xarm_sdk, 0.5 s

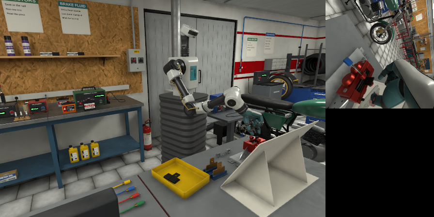R 608 -192 151, 43 -14 -89, 31 95 0, 23, tips 15 20 124, 15 73 125, 7 44 74, -10 40 66, -21 39 60. Base. Camera 892 -1188 533, -68 69 -25, 72 69 -3
arm.set_servo_cartesian([608.0, -192.3, 150.6, -179.8, 27.2, 162.3])
arm.set_gripper_position(208)
arm.move_thumb(15.2, 20.1, 124.2)
arm.move_index(14.9, 73.5, 125.2)
arm.move_middle(6.6, 43.8, 73.7)
arm.move_ring(-9.9, 40.3, 65.9)
arm.move_little(-21.3, 38.8, 59.8)
base.move(0.0, 0.0, 0.0)

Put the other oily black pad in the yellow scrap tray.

arm.set_servo_cartesian([614.6, -179.9, 121.4, -180.1, 27.4, 163.7])
arm.move_thumb(15.3, 19.9, 124.2)
arm.move_index(14.9, 72.7, 125.1)
arm.move_middle(6.6, 44.0, 73.5)
arm.move_ring(-9.9, 40.4, 65.7)
arm.move_little(-20.6, 38.9, 59.3)
